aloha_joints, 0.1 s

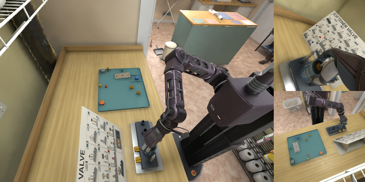R joints 114 8 -111 96 77 -53 69, 511 117 129, 0 0 -100, 89 46 0, 48, tips 14 8 104, 20 68 105, 5 69 105, -9 36 47, -18 35 43. Torso joints 752. Base. Camera 656 282 723, -17 -63 -76, -98 16 9
[1.997, 0.145, -1.939, 1.672, 1.342, -0.924, 1.209, 0.59, 0.014, 0.008, 0.104, 0.020, 0.068, 0.105, 0.005, 0.069, 0.105, -0.009, 0.036, 0.047, -0.018, 0.035, 0.043, 0.752, 0.000, 0.000, 0.000]

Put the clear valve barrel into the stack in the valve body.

[1.997, 0.145, -1.938, 1.667, 1.346, -0.924, 1.203, 0.41, 0.015, 0.023, 0.103, 0.020, 0.061, 0.105, 0.005, 0.061, 0.103, -0.009, 0.036, 0.047, -0.018, 0.035, 0.043, 0.752, 0.000, 0.000, 0.000]
